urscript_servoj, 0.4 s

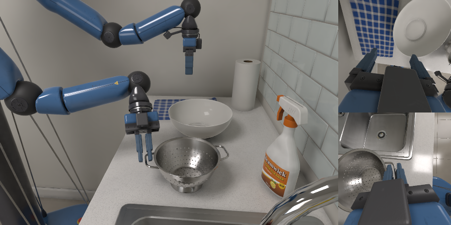R joints -18 20 79 -45 -99 85, 576 -215 110, 18 -67 -72, -96 -27 0, 15. L joints 0 49 65 0 -114 0, 682 216 243, 0 0 -100, 0 -100 0, 94. Torso joints 830. Camera 705 -733 504, -10 89 -44, 99 11 -2
servoj([-0.3196, 0.3512, 1.3796, -0.7780, -1.7207, 1.4922]) # right
rq_move(215) # right
servoj([-0.0001, 0.8487, 1.1366, -0.0002, -1.9856, -0.0002]) # left
rq_move(0) # left
set_torso([0.830])

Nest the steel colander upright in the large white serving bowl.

servoj([-0.3198, 0.3499, 1.3795, -0.7775, -1.7198, 1.4931]) # right
rq_move(255) # right
